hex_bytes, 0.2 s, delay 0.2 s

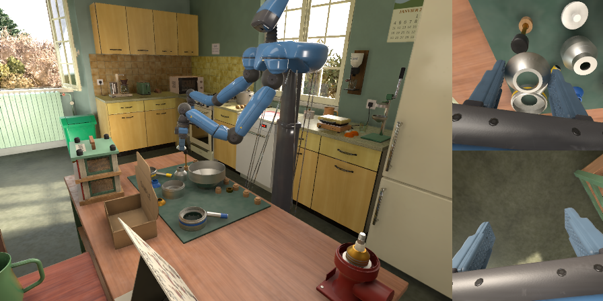R -288 510 2207, 0 100 0, 15 0 -99, 94. L -255 501 1468, -12 99 2, 20 5 -98, 59. Base. Camera 1453, 1 34 94, 100 -2 0

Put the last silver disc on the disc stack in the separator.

8008008008008008000008C9A327E57F678A70B76D800800800
